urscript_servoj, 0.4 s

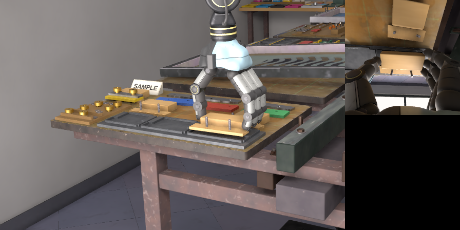R joints -2 37 -10 107 10 36 33, 699 -60 50, 0 0 -100, 68 -74 0, 111, tips 0 -68 176, 30 63 179, 0 66 178, -30 66 178. Torso joints 589. Base. Camera 295 -1281 431, 21 94 -28, 97 -24 -6
servoj([-0.0422, 0.6484, -0.1764, 1.8678, 0.1820, 0.6361, 0.5843])
rq_move(69)
set_thumb([0.000, -0.068, 0.176])
set_index([0.030, 0.063, 0.179])
set_middle([0.000, 0.066, 0.178])
set_ring([-0.030, 0.066, 0.178])
set_torso([0.589])
set_base([0.000, 0.000, 0.0000])

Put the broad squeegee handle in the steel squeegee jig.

servoj([-0.0342, 0.6541, -0.1714, 1.8639, 0.1857, 0.6451, 0.5779])
rq_move(94)
set_thumb([0.000, -0.056, 0.177])
set_index([0.030, 0.059, 0.178])
set_middle([0.000, 0.058, 0.178])
set_ring([-0.030, 0.058, 0.178])
set_base([0.000, 0.000, -0.0003])
